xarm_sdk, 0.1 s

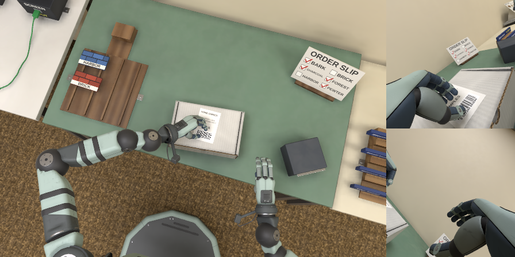R 478 -203 163, 78 22 -58, 55 18 81, 55, tips 12 5 104, 17 73 105, 4 73 105, -11 73 102. L 555 5 98, 9 -53 -84, -87 37 -33, 20, tips 12 -22 105, 17 -55 106, 3 -56 106, -11 -57 102. Base. Camera 311 -51 1190, 22 8 -97, 28 -96 -1
right.set_servo_cartesian([478.3, -202.9, 163.2, 125.4, 0.8, 106.6])
right.set_gripper_position(578)
right.move_thumb(12.4, 5.5, 104.4)
right.move_index(17.4, 72.8, 105.5)
right.move_middle(3.5, 72.9, 105.4)
right.move_ring(-10.8, 73.0, 102.1)
left.set_servo_cartesian([554.7, 4.6, 97.8, -158.8, -25.1, -122.5])
left.set_gripper_position(216)
left.move_thumb(12.1, -22.4, 104.6)
left.move_index(17.4, -55.2, 105.5)
left.move_middle(3.1, -55.6, 105.5)
left.move_ring(-11.0, -56.6, 102.5)
base.move(0.0, 0.0, 0.0)

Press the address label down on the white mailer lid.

right.set_servo_cartesian([477.4, -203.6, 163.7, 125.4, 0.8, 106.6])
right.set_gripper_position(581)
right.move_thumb(12.5, 5.3, 104.4)
right.move_index(17.3, 73.0, 105.5)
right.move_middle(3.6, 73.1, 105.4)
right.move_ring(-10.7, 73.2, 102.1)
left.set_servo_cartesian([554.3, -19.8, 96.1, -158.7, -25.1, -122.5])
left.set_gripper_position(218)
left.move_thumb(11.7, -22.7, 104.4)
left.move_index(17.4, -55.1, 105.5)
left.move_middle(3.1, -55.6, 105.6)
left.move_ring(-11.0, -56.5, 102.5)
